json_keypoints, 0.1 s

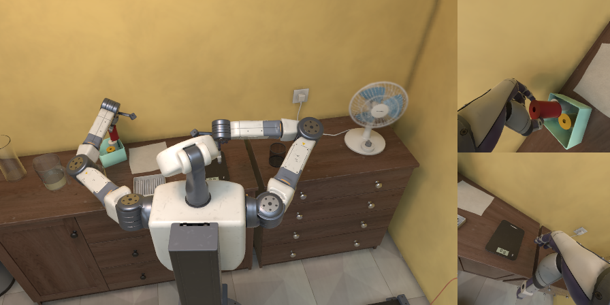R 448 -52 283, 0 0 -100, 100 0 0, 96, tips 15 -12 123, 21 106 124, 4 106 125, -13 107 122, -28 104 102. L 720 480 204, 0 37 -93, -100 1 0, 23, tips 15 -21 124, 15 -73 125, 6 -45 62, -10 -42 56, -22 -42 50. Base. Camera -713 -111 1343, 73 1 -68, 0 -100 -2
{"right": {"points": [447.8, -51.9, 402.5, 389.8, -52.1, 282.5, 505.8, -52.1, 282.5], "thumb": [14.9, -12.0, 123.1], "index": [21.1, 105.6, 124.2], "middle": [3.9, 106.3, 125.3], "ring": [-12.6, 106.7, 121.6], "little": [-28.1, 104.3, 102.2]}, "left": {"points": [720.3, 434.8, 314.9, 698.8, 480.0, 203.7, 742.1, 479.5, 203.6], "thumb": [15.1, -20.7, 124.0], "index": [14.8, -73.2, 125.0], "middle": [6.2, -44.8, 62.5], "ring": [-10.1, -42.4, 55.9], "little": [-22.0, -41.8, 50.5]}, "base": [0.0, 0.0, 0.000]}

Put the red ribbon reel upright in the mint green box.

{"right": {"points": [448.1, -53.9, 402.3, 390.0, -53.8, 282.4, 506.0, -53.8, 282.3]}, "left": {"points": [720.5, 432.8, 315.3, 706.5, 478.1, 204.2, 734.7, 477.8, 204.1], "thumb": [16.3, -41.5, 118.8], "index": [17.4, -52.7, 120.1], "middle": [6.3, -44.8, 62.4], "ring": [-10.6, -41.9, 56.5], "little": [-21.6, -41.9, 50.3]}, "base": [-3.5, 22.7, -0.005]}
